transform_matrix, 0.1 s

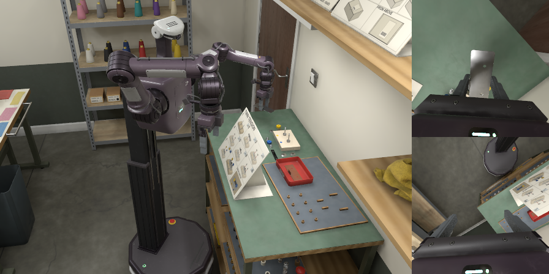R 396 -347 497, 0 0 -100, 0 100 0, 110. L 371 639 126, 0 0 -100, 42 91 0, 47. Base. Camera 792 -1378 1238, -31 78 -55, 93 36 -1
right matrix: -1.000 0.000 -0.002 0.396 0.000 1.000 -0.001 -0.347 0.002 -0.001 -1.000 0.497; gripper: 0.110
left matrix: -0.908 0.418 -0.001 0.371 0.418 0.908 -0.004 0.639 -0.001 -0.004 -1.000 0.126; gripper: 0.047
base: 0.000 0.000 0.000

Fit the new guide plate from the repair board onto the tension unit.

right matrix: -1.000 0.000 -0.001 0.396 0.000 1.000 0.000 -0.347 0.001 0.000 -1.000 0.497
left matrix: -0.901 0.434 -0.001 0.376 0.434 0.901 -0.004 0.634 -0.001 -0.004 -1.000 0.127; gripper: 0.038
